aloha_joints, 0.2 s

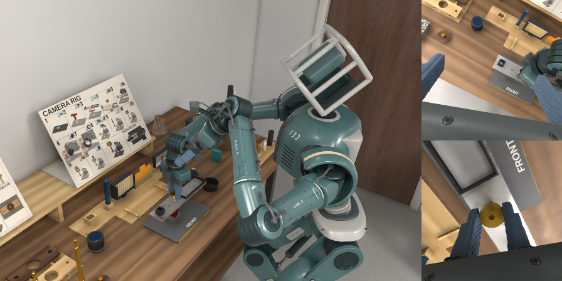R joints 77 6 -77 75 -107 97 -158, 494 29 131, 2 2 -100, -70 71 0, 27. L joints 96 51 -50 120 83 -102 -130, 446 194 426, 62 -16 -77, -25 -97 1, 110. Torso joints 336. Base. Camera 385 1238 1120, 0 -85 -53, -100 -3 5
[1.670, 0.889, -0.874, 2.086, 1.444, -1.788, -2.276, 1.00, 1.339, 0.097, -1.338, 1.303, -1.864, 1.684, -2.766, 0.24, 0.336, 0.000, 0.000, 0.000]

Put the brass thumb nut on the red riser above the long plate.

[1.670, 0.889, -0.874, 2.086, 1.444, -1.788, -2.275, 1.00, 1.331, 0.102, -1.343, 1.307, -1.869, 1.676, -2.766, 0.09, 0.336, 0.000, 0.000, 0.000]
